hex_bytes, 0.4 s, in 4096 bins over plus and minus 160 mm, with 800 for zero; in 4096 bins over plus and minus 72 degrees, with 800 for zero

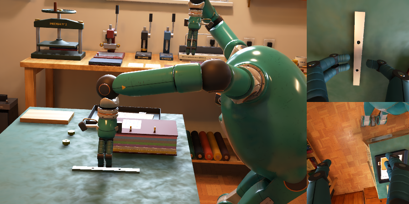R 189 257 1961, 0 100 0, -21 0 -98, 126, tips 0 -75 146, 12 74 147, -12 74 147. L -115 514 1225, -1 100 0, -1 0 100, 34, tips 0 26 129, 12 -25 131, -12 -25 131. Base. Camera 538, 1 25 97, 100 -5 0

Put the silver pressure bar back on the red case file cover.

8008008008008008000008008008008008008008008008007FC8028DE800800800BA0800800800800800800800800800800800800
